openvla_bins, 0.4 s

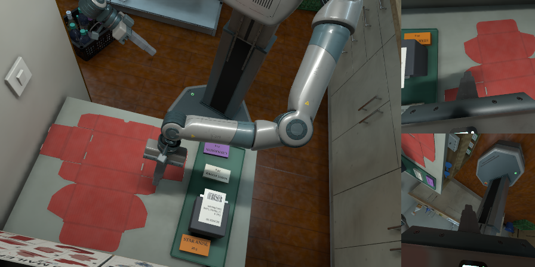R -188 -318 1120, 65 42 63, -19 -71 68, 0. L -154 164 1001, -30 73 62, -95 -26 -16, 0. Base. Camera 1909, 15 -43 -89

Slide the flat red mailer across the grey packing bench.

142 137 112 141 181 147 0 142 125 141 169 132 132 0 128 128 128
